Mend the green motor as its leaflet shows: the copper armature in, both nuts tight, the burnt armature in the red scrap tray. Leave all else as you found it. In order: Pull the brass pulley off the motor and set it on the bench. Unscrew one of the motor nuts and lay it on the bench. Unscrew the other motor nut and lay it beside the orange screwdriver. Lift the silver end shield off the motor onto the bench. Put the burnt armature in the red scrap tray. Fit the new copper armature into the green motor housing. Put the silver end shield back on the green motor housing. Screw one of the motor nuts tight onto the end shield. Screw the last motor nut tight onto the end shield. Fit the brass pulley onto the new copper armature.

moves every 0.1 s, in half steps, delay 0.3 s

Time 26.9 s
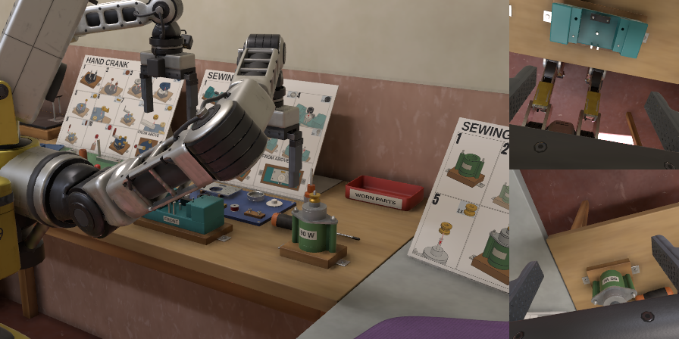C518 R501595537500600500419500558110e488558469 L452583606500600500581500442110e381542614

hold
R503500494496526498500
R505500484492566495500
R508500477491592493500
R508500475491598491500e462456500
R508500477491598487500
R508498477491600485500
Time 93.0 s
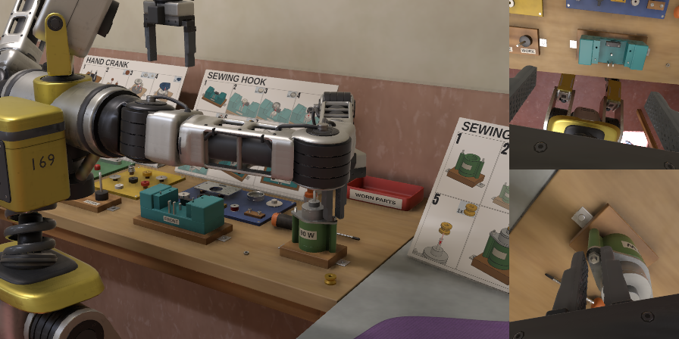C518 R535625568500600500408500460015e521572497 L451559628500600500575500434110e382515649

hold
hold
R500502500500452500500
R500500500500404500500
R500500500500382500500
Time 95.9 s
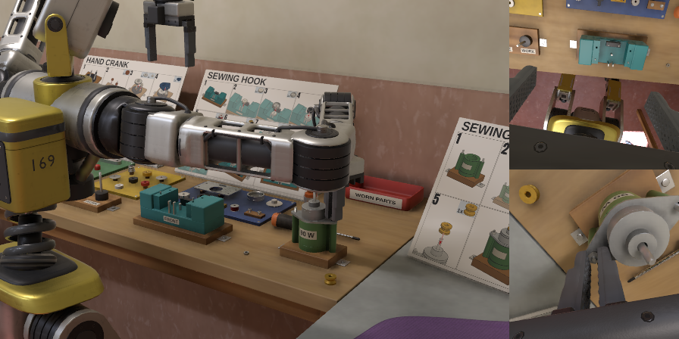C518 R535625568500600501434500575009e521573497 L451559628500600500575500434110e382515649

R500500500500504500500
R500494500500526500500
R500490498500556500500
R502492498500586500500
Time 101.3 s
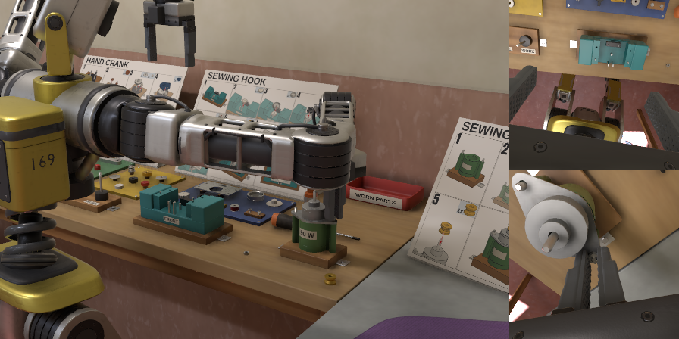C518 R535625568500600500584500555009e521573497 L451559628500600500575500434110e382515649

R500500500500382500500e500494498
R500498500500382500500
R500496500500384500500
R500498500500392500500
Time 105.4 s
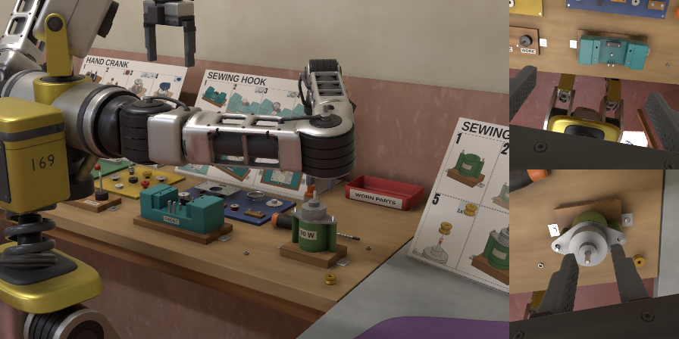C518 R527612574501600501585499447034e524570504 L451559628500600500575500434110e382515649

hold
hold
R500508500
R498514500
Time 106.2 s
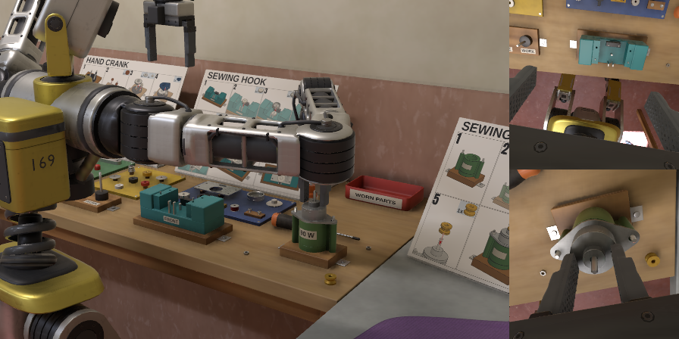C518 R525620574500600500583500444034e523572502 L451559628500600500575500434110e382515649

R500500500500500500466
hold
hold
hold
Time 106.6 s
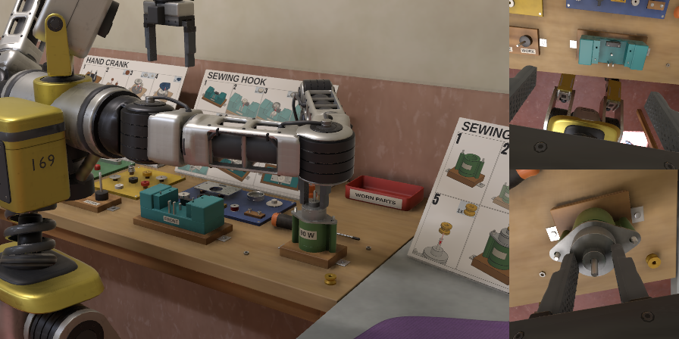C518 R526621574500600500583500444034e523572502 L451559628500600500575500434110e382515649

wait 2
R500472500
R500442500
R500426500
R493430505
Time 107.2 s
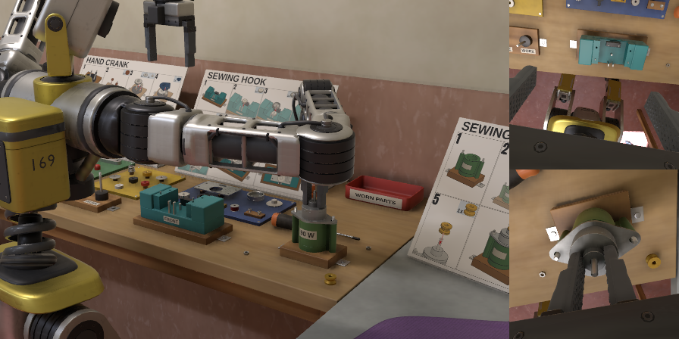C518 R526620574500600500583500444021e523572502 L451559628500600500575500434110e382515649

R467452525e509480533
R439480548e515486552
R420512563e516494568
R415542566
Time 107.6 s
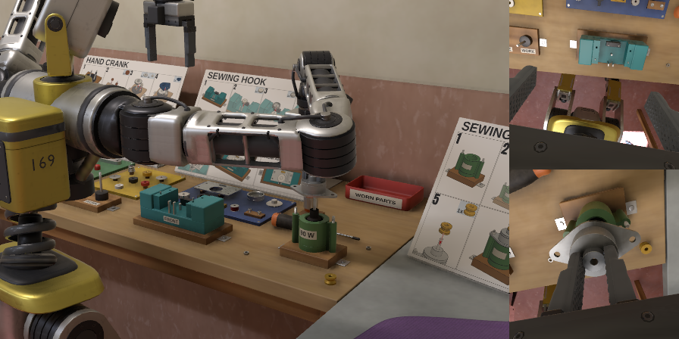C518 R524606575500600500583500444021e524569504 L451559628500600500575500434110e382515649

R424568559
R435586550502500502500
R450602537
R465610527
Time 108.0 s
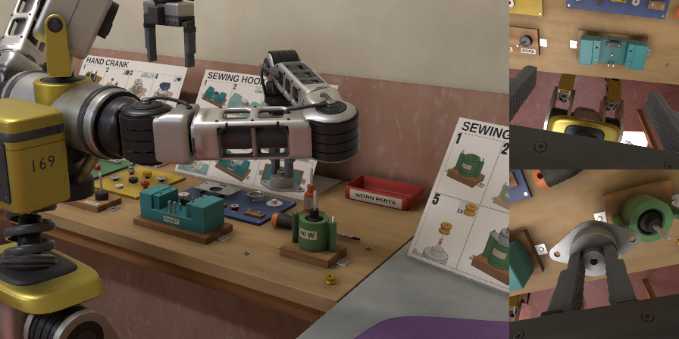C518 R508611588501600499583499444021e527568518 L451559628500600500575500434110e382516649

R481602514
R491582507
R500550502
R500522500500500500513
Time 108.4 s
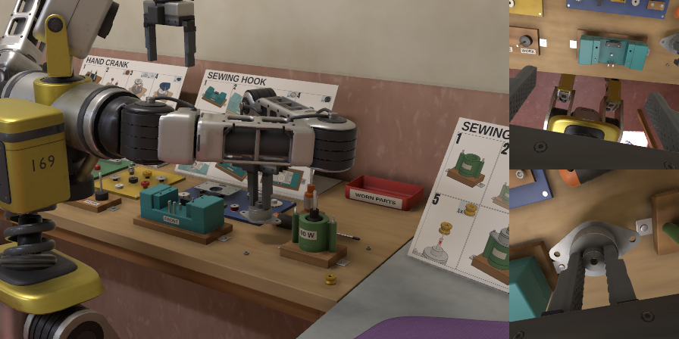C518 R498632595500600500583500444021e528576529 L451559628500600500575500434110e382515649

hold
R500502500
hold
hold
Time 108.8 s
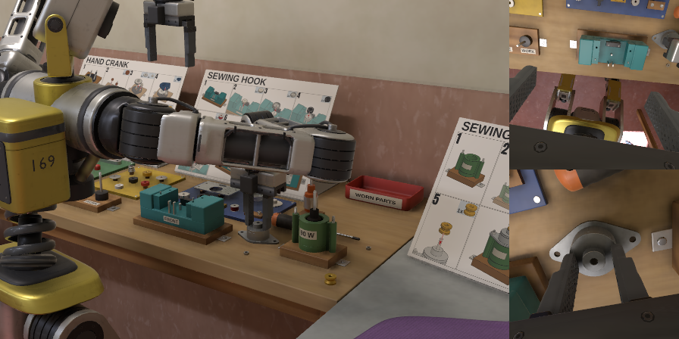C518 R498641596500600500583500444034e527582530 L451559628500600500575500434110e382515649

hold
R500486500
R502470498504496500500
R515450489520478506500
R530434481537460512500
R541428472549452513500
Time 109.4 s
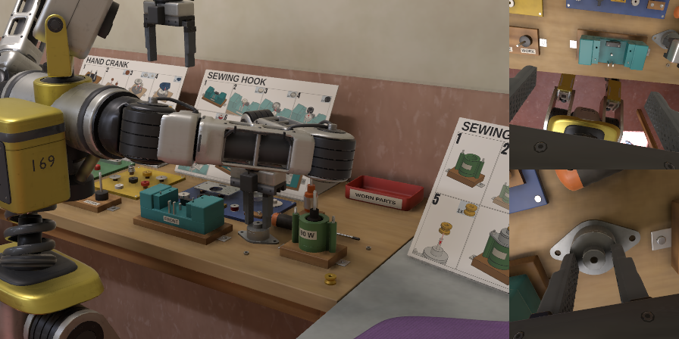C518 R498640596500600500583500444034e527581530 L451559628500600500575500434110e382516649

R545430466551450511500
R548434462554450505500
R552436463556452501500
R554442459557454495500
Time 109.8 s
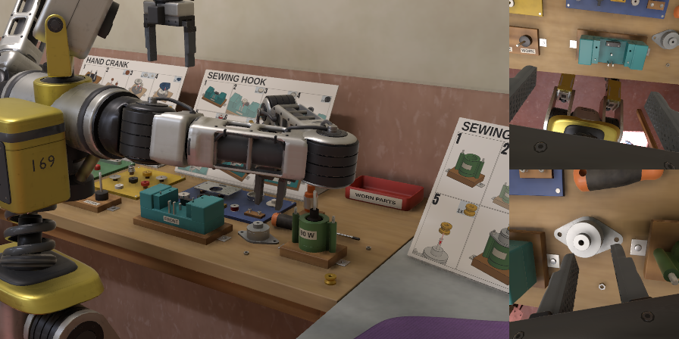C518 R504626591489596526594519473034e526577510 L451559628500600500575500434110e382516649

R556448459557458493500
R552472461555462491500
R550498463553468489500
R539528470545476488500
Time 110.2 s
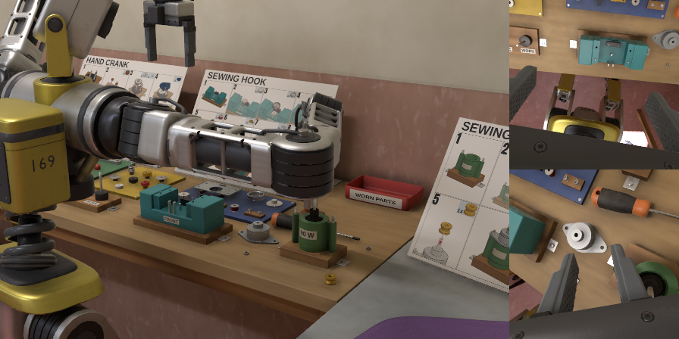C518 R515613583475579556597521514034e514571484 L451559628500600500575500434110e382516649

R524556484533484489500
R509564495519490494500
R502546498
R500524500
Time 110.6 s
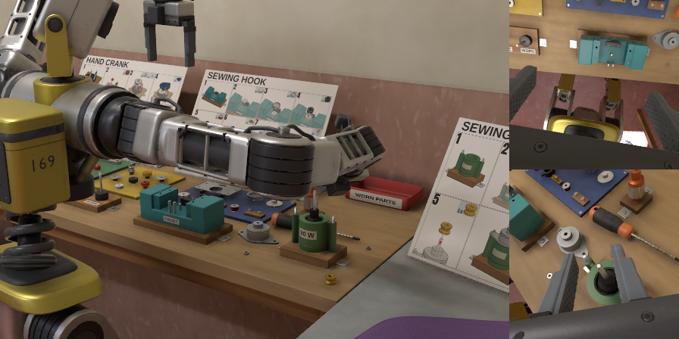C518 R525614575467558574592504538034e506568475 L451559628500600500575500434110e382516649

hold
R498502500
hold
hold
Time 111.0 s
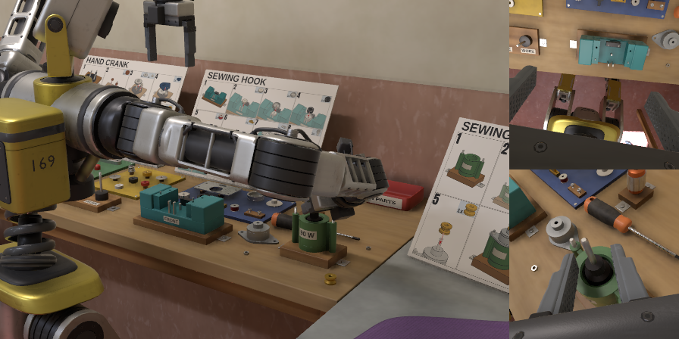C518 R525623575465554577591500541034e507570476 L451559628500600500575500434110e382516649

R500504500
R500510500
R500510500
R500506500
R500504500
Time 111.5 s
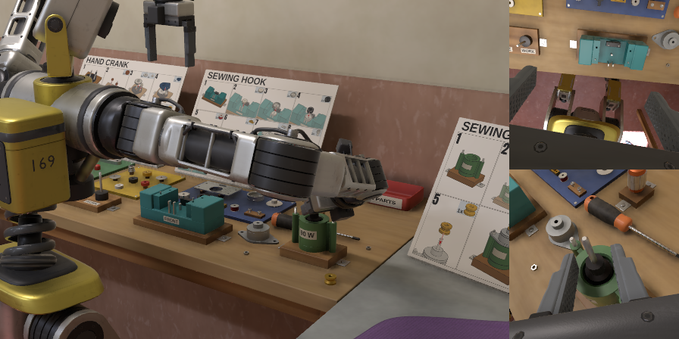C518 R525624575465554576591500541034e507570476 L451559628500600500575500434110e382515649

hold
hold
R500500500500500498466
hold
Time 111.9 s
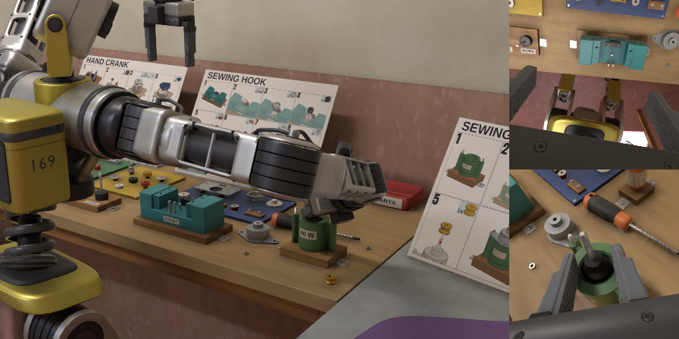C518 R525625575465554576591500541034e507570476 L451559628500600500575500434110e382515649

R500498500500500500500
hold
hold
hold
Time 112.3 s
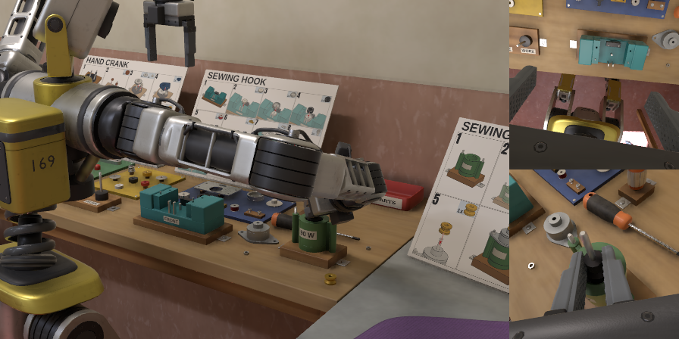C518 R525625575466555576591500541017e507570476 L451559628500600500575500434110e382516649

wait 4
R500468500
R498436500
R498420500
R500416500e489500487
R500414500
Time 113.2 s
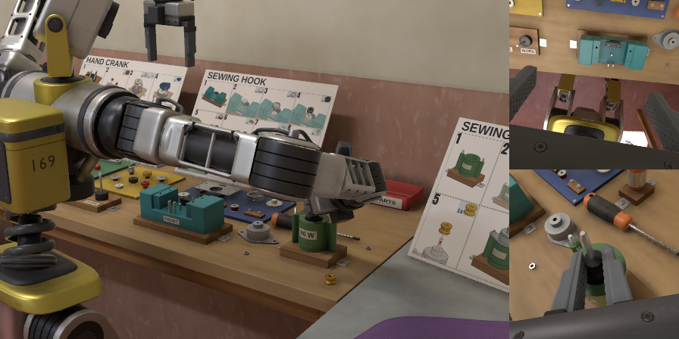C518 R525623575465555576591500541017e507569476 L451559628500600500575500434110e382516649

R500416500
R500426500
R500442500
R500466500
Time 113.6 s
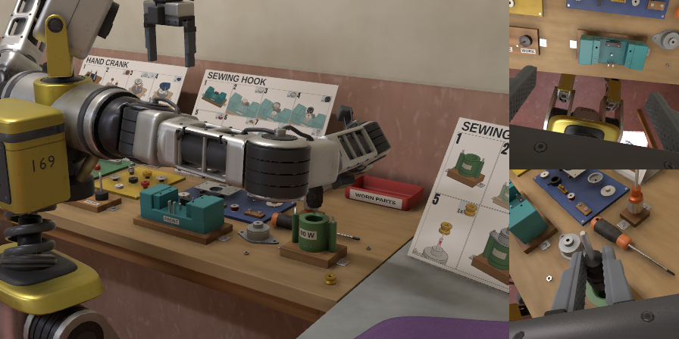C518 R525605575466555576591500541017e504569473 L451559628500600500575500434110e382516649

hold
hold
hold
hold
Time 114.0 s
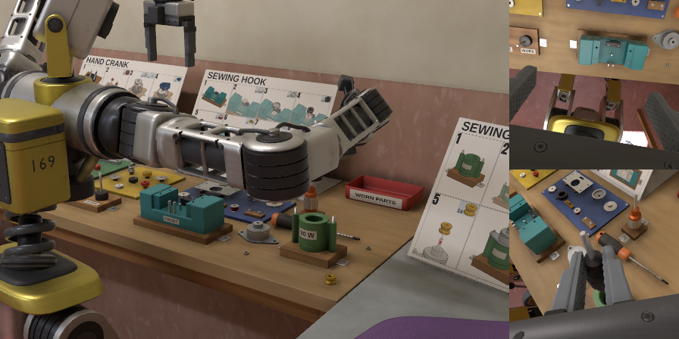C518 R525593575466555576591500541017e504568473 L451559628500600500575500434110e382516649

hold
R500502500
hold
hold
hold
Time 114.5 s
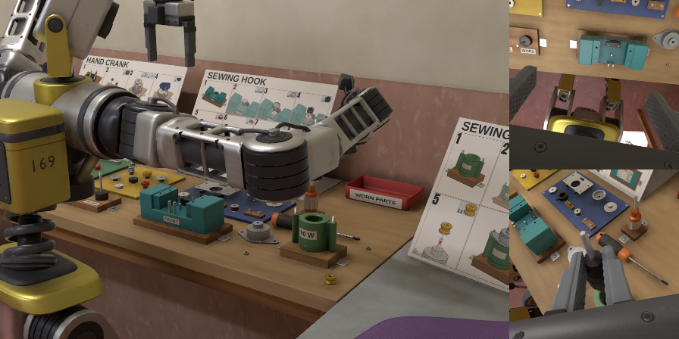C518 R525593575466555576591500541017e504568473 L451559628500600500575500434110e382516649

B500500504
B500500515
B500500532
R500498502 L498500502 B500500547
R498498504 B500500559
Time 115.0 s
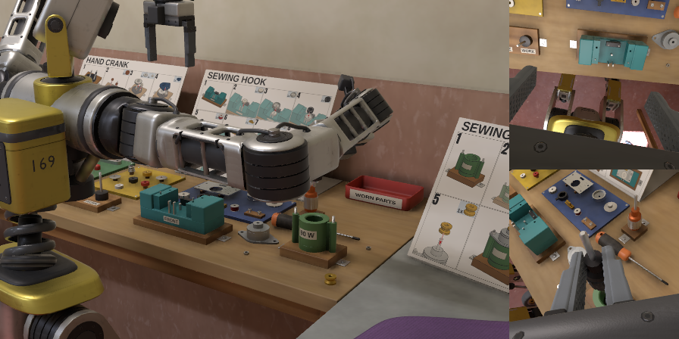C518 R525594575465555576591500542017e504568473 L451559629500600500575500434110e382516649

L498500502 B500500566
B500500570
R500498500 B500500568
B500500561
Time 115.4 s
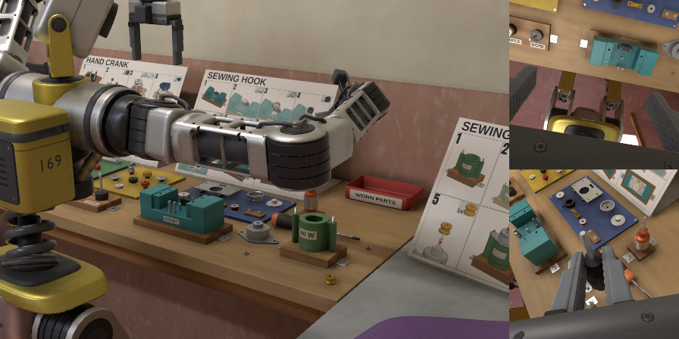C518 R522593591456555571585500553017e514568487 L441559634500600500583500444110e370516646

B500500550
B500500536
B500500520
R502500498 L502500498
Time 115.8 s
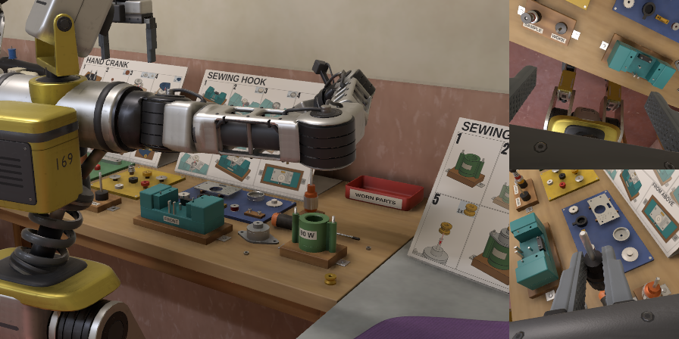C518 R512593614443555561573500569017e525568510 L424559640500600500592500462110e353516637

R502500496
hold
hold
hold
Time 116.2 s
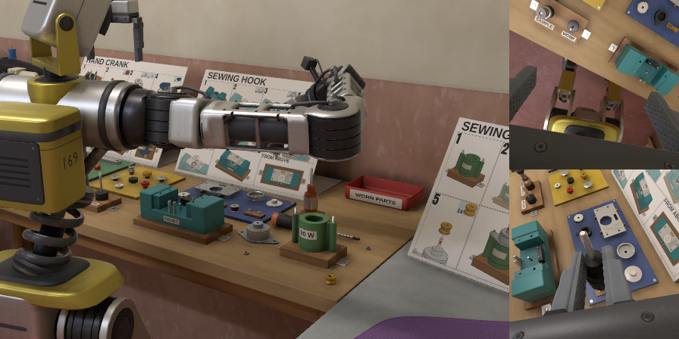C518 R507593621438555557568500574017e528568519 L418559641500600500595500469110e347516633

R500498500
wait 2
R527506513477524514500
R554516525453550528500
R569524533444566535500
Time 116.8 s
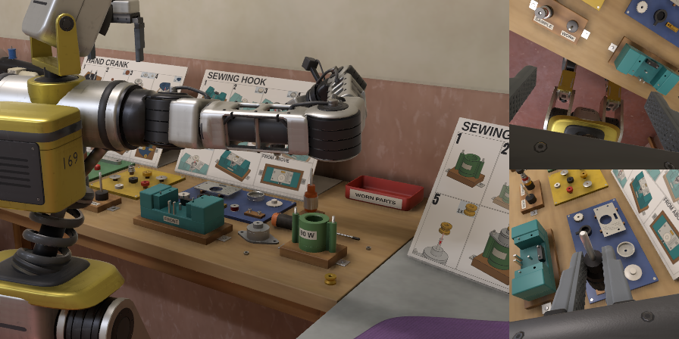C518 R508593621439555557568500573017e528568519 L418559641500600500595500468110e347516634

R571528533444572537500
R571528533448576539500
R571530533450578539500
R571532533454580540500
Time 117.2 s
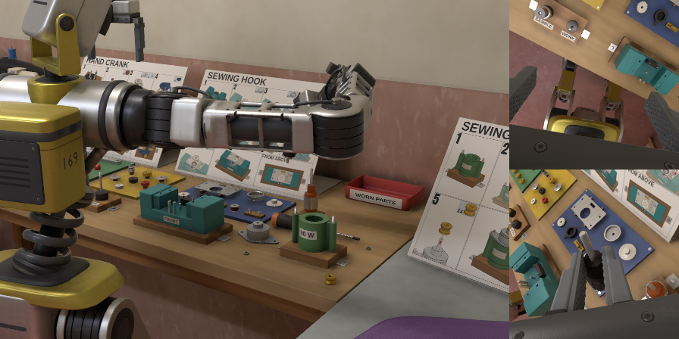C518 R519597626448562559586534539017e530569523 L418559641500600500595500468110e347516634

R571532533458582538500
R569532533464584539500
R569532531468586541500
R569534531472586542500
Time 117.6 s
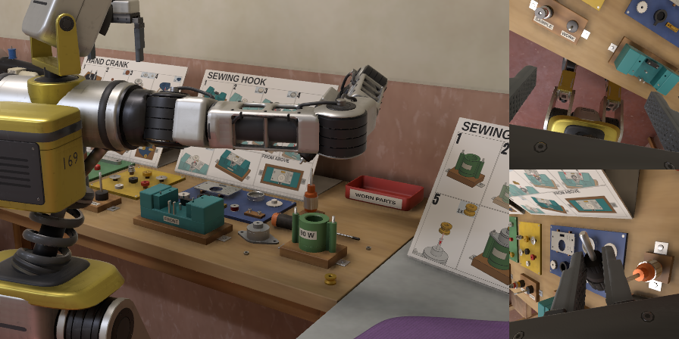C518 R534604633463571560574561473017e532571530 L418559641500600500595500468110e347516634

R569534531476588542500
R569534531482590540500
R569536531486590541500e504506539
R567538530490590541500e502506540
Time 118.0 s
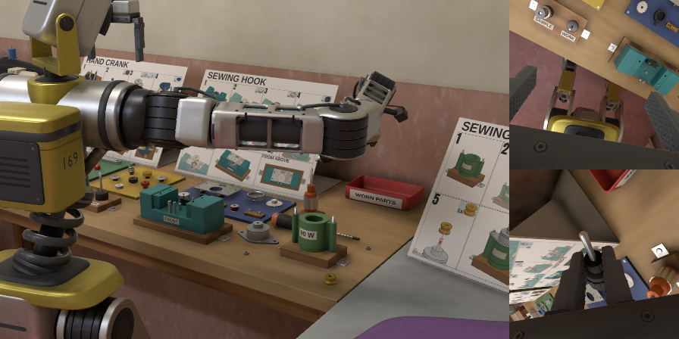C518 R549612640480577561522564427017e534573538 L418559641500600500595500469110e347516634

R565538530496590542500e500510538
R564542528500590540500e499510536
R562544526504588539500
R550546523507568531500
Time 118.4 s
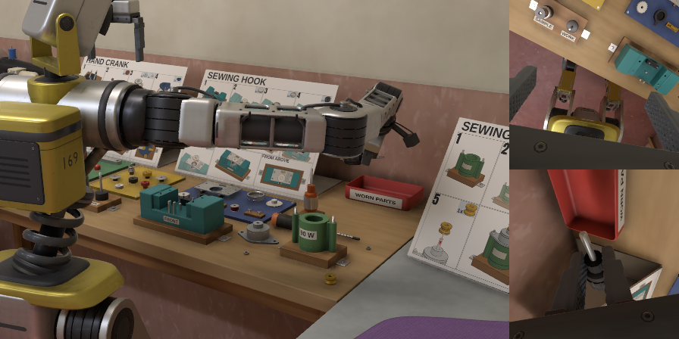C518 R564620646497579561453553429017e534575546 L418559641500600500595500469110e347516634

R537550516506544521500
R519532508503522508500
R506510503502508502500
hold
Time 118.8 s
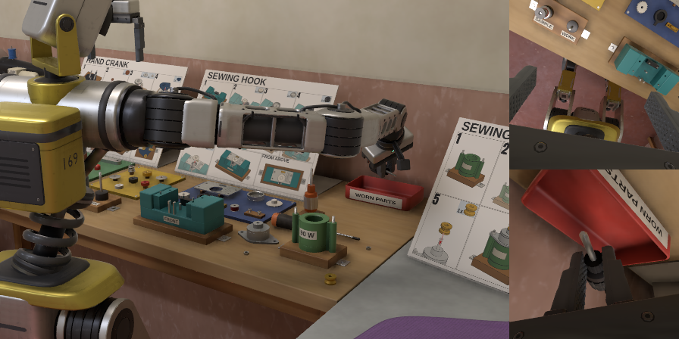C518 R576631652512579560412537469017e534578555 L418559641500600500595500469110e347516634

hold
hold
hold
hold
R500496500
